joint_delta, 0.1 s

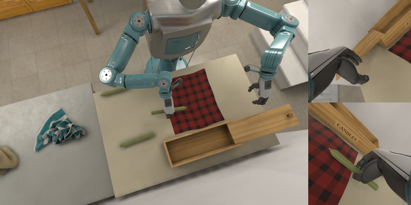R joints 81 48 -66 124 45 -94 73, 531 -197 891, 1 0 -100, 99 -12 1, 15, tips 15 30 124, 21 60 125, 4 61 125. L joints 101 51 -72 107 63 -84 53, 590 236 975, 0 0 -100, -100 1 0, 49, tips 15 -15 124, 21 -79 125, 4 -79 125. Torso joints 198. Base. Camera 712 -326 1812, -26 7 -96, 27 96 0

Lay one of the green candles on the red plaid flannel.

R517384473497483438546486t502519493i499487495m500494498 L500501501501501500500500t500500500i500500500m500500500 B500500500
